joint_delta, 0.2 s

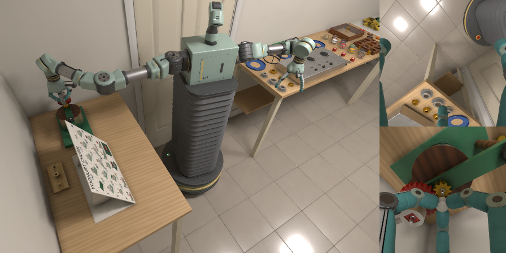R joints 80 73 84 56 56 127 57, -31 -808 208, 0 0 -100, 64 -77 0, 11, tips 0 -15 132, 12 6 132, -10 6 132. L joints 132 97 -100 133 -137 155 -115, 241 440 287, 1 0 -100, 0 -100 0, 142, tips 0 82 147, 71 -41 147, -71 -41 147. Torso joints 430. Base. Camera 1095 -564 1113, -62 28 -73, 34 94 7

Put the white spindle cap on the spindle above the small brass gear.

R492498528497502477514489t500505497i492496494m508496494 B500500500
